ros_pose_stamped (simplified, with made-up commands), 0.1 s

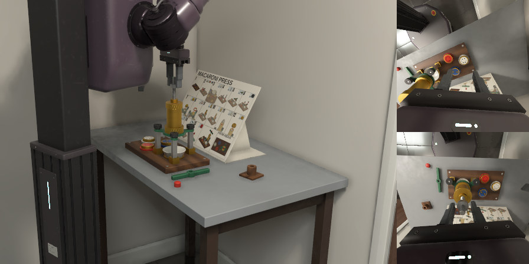R 352 0 289, 0 0 -100, 18 98 0, 37. L 387 201 243, -1 0 -100, 72 70 -1, 47. Base. Camera -910 -1163 630, 74 61 -29, 64 -76 2
right_pose: {position: {x: 0.3525, y: 0.0003, z: 0.2887}, orientation: {x: -0.092, y: -0.996, z: 0.001, w: 0.000}}
right_gripper: {position: 0.0374}
left_pose: {position: {x: 0.3867, y: 0.2013, z: 0.2428}, orientation: {x: -0.389, y: -0.921, z: 0.003, w: 0.002}}
left_gripper: {position: 0.0475}
base: {forward: 0.0000, left: 0.0000, turn_left: 0.000}

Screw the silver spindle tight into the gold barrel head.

right_pose: {position: {x: 0.3521, y: 0.0001, z: 0.2892}, orientation: {x: 0.130, y: -0.992, z: 0.001, w: 0.001}}
left_pose: {position: {x: 0.3866, y: 0.2014, z: 0.2429}, orientation: {x: -0.389, y: -0.921, z: 0.002, w: 0.002}}
